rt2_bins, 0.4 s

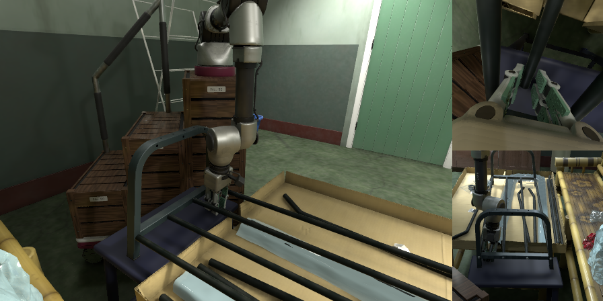R 222 -523 28, -6 17 -98, -71 -70 -8, 27. Camera 151 -1261 506, 13 93 -36, 99 -13 2

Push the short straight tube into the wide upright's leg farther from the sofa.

0 127 129 128 128 128 128 195
